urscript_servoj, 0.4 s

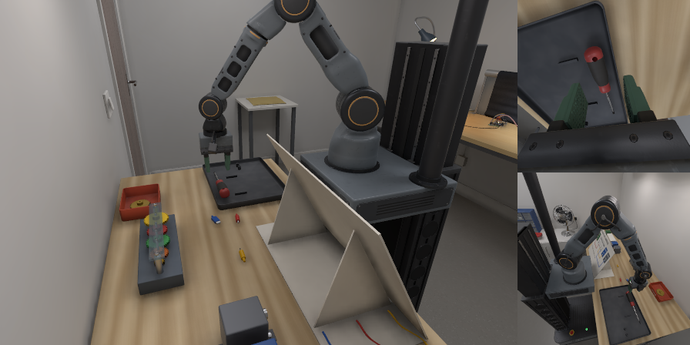R joints 22 29 116 1 35 70, 434 -154 111, 0 1 -100, 100 -6 0, 50. Torso joints 587. Base. Camera 566 717 498, -26 -86 -43, -96 29 -1
servoj([0.3927, 0.5147, 2.0271, 0.0088, 0.6024, 1.2271])
rq_move(120)
set_torso([0.587])
set_base([0.000, 0.000, 0.0000])

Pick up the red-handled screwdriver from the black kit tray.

servoj([0.4394, 0.6111, 2.0541, 0.0075, 0.4876, 1.1287])
set_base([0.000, 0.000, 0.0001])
